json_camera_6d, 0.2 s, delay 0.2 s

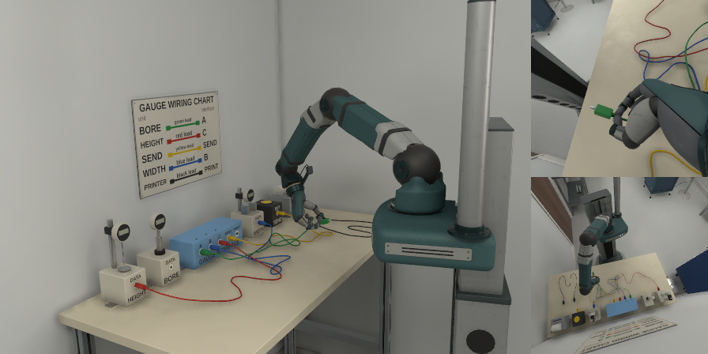R 185 164 1725, 79 61 2, -51 68 -52, 0, tips 17 36 107, 20 49 107, 7 45 63. Base. Camera 626, -3 -98 -22
{"arm": {"position": [0.185, 0.164, 1.725], "rotation": [0.334, -0.405, -0.851, -0.510, 0.682, -0.525], "gripper": 0.000, "thumb": [0.017, 0.036, 0.107], "index": [0.020, 0.049, 0.107], "middle": [0.007, 0.045, 0.063]}, "base": [0.000, 0.000, 0.000]}

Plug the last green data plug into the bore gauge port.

{"arm": {"position": [0.171, 0.144, 1.710], "rotation": [-0.034, -0.202, -0.979, -0.598, 0.789, -0.142], "gripper": 0.000, "thumb": [0.021, 0.059, 0.092], "index": [0.025, 0.029, 0.090], "middle": [0.007, 0.045, 0.062]}, "base": [0.000, 0.000, 0.000]}
